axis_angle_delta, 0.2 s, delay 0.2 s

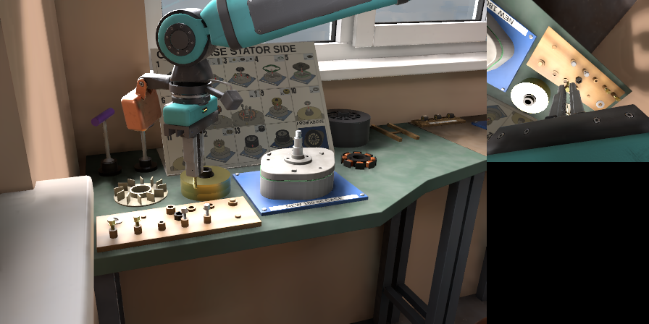R 802 -19 102, 0 0 -100, 23 97 0, 9. Base. Camera 611 690 396, 14 -92 -36, -99 -14 -1

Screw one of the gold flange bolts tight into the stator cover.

position: -4.9 -6.7 1.2; rotation: 0.00 0.00 1.00 50.5; gripper: 0.0
base: 0.0 0.0 0.0
